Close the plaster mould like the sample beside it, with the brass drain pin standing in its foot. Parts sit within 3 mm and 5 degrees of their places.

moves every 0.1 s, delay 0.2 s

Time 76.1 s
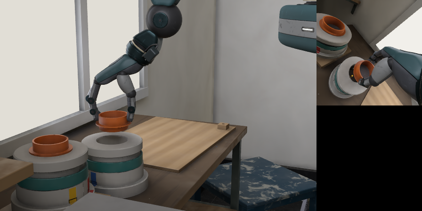C513 R474564487501600500402501520059t515509624i521583626m504583625e518424482

hold
hold
R501503500499501501500
R501506499498503502500
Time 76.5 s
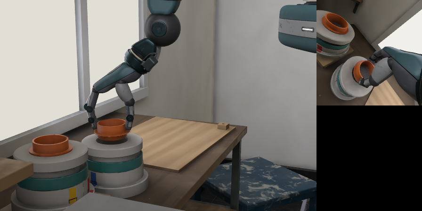C513 R474566486501600500402501520059t515509624i521583626m504583625e517426482

R501507499
R500507500t501514499
R500508500
R500510500t502510500i500494500m500496500
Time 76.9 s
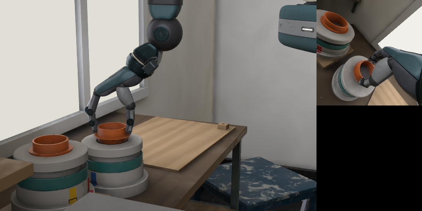C513 R474568486499600498403499522059t514509624i521583626m504583625e515428482

R501508500t501503500i500498500m500498500
Rt501499500i500501500m500501500
Rt500497500i500503500m500503500
R501504500t501495500i500505500m500505500
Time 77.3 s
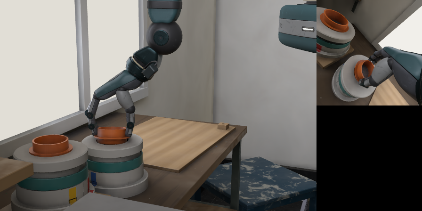C513 R474570486499600498403499522061t514508624i521583626m504584625e514430482

Rt501491500i500510500m500509500
Rt502490500i500511500
Rt502491500i500509499m501504500
Rt501498500i500502500
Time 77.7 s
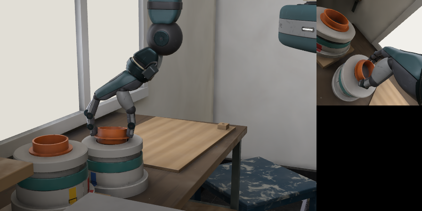C513 R474570486499600498403499522076t514501624i521592626m503592625e514431482

Rt500502500i500498500
Rm500499500
Rt500503500
Ri500499500
R500498500
R500487500
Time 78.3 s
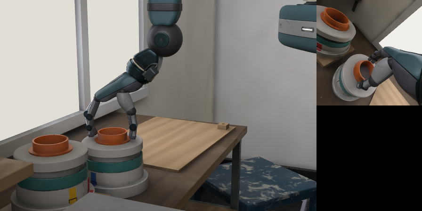C513 R474571486499600498403499522077t515501624i521593625m504592625e514431482

R501475500
R507467499
R514466498
R525473496
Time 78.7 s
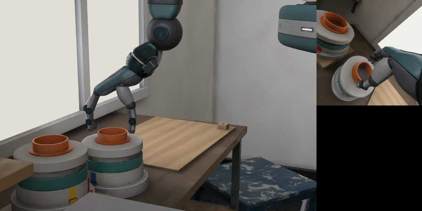C513 R474564486499600498403499522076t515501624i521593625m504592625e519423481

R533481494
R534488494
R529491495
R517495497
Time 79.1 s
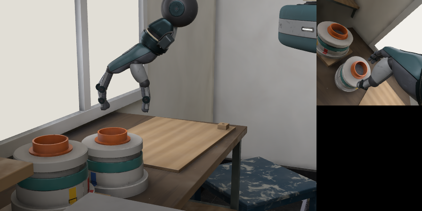C513 R486554484499600499403499522076t515501624i521593625m504592625e528413480

hold
hold
hold
R487506503
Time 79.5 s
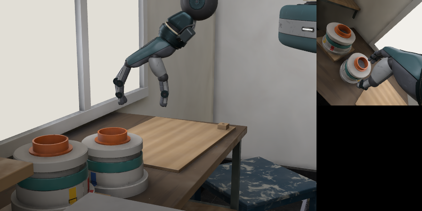C513 R491552483499600499403499522076t515501624i521592625m504592625e529412479

R473511505501499500500
R463516506501498499500
R463519506501498499500
R473525504
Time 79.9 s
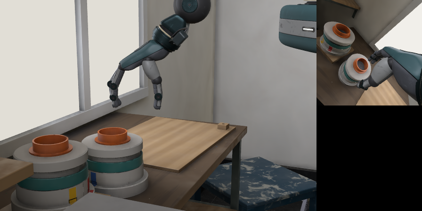C513 R484555485499600499402499521076t515501624i521592625m504592625e525416480

R485530503501499500500
R494530501
R498525500
R500514500
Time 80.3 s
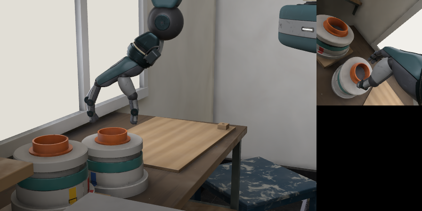C513 R475566486501600500402500519076t515501624i521592625m504592625e516427482

hold
hold
Rt500506500i500495500m500495500
hold
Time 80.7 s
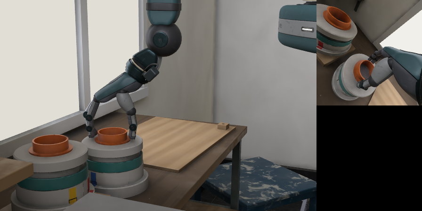C513 R474571486500600500402500519076t515501624i521592625m504592625e514431482

Rt500506500i500495500m500495500
Rt500505500i500495500m500495500
Rt499505500i500495500m500495500
Rt499505500i500495500m500495500
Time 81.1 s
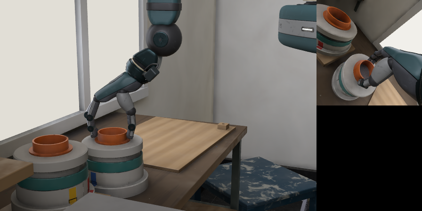C513 R474571486500600500402500519063t516508624i521586625m504586625e514431482

Rt500503500i500499500m500499500
Rt501508500i500496500m500499499
Rt501513499i500493499m500497499
Rt501514499m500496499
Rt501515499i500491500m500494500
hold
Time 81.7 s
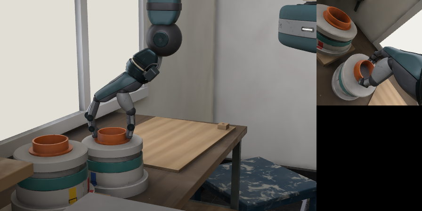C513 R474571486500600500402500519059t515510624i521584625m504585625e514431482

R500500501
R501500501m500494499
R501500501500501500500
R501500501
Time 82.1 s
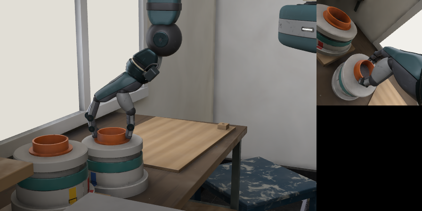C513 R474571486500600500402500519059t516510624i522584626m504584626e514431482

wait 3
Rt500507500i499495500m500497500
Rt501500500i500499500m500499500
Rt500498500i500502500m500502500
Rt500496500i500504500m500504500
Rt499492500i500509500m500509500
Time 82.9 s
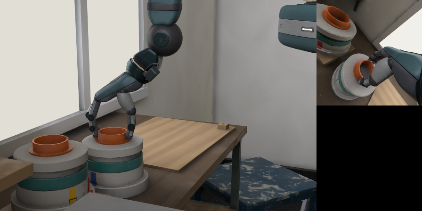C513 R475571487500600500402500520062t516508624i521585626m504585626e514431482

Ri500507500m500507500
Ri500503500
Rt500499500
R500493500
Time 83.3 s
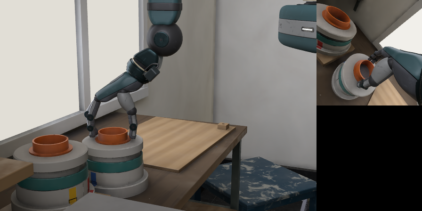C513 R475571487500600500402500520077t515501624i522593626m504593626e514431482

R500481500
R504470499
R510465498
R520469497
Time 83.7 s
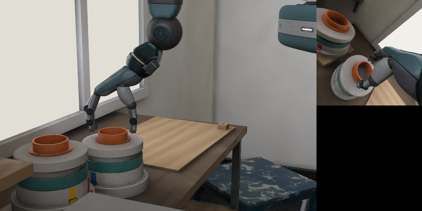C513 R475564487500600500402500520076t515501624i522592626m504593626e518424481

R529477495
R534485494m500499500
R532490494
R523494496
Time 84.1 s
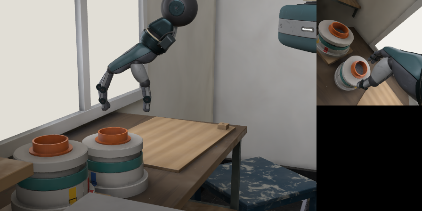C513 R486554485500600500402500520076t515501624i522592626m504593626e527414480

R511497498
hold
hold
hold
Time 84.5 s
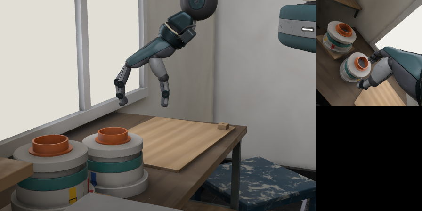C513 R492552484500600500402500520076t515501624i521592626m504592626e530412479

hold
hold
hold
hold
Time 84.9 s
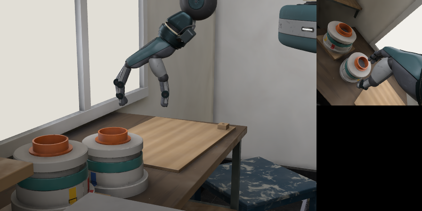C513 R492552484500600500402500520076t515501624i522592626m504592626e530412479

hold
hold
hold
hold
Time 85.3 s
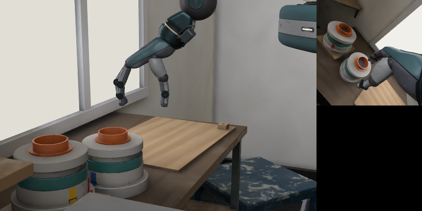C513 R492552484500600500402500520076t515501624i522592626m504592626e530412479

done
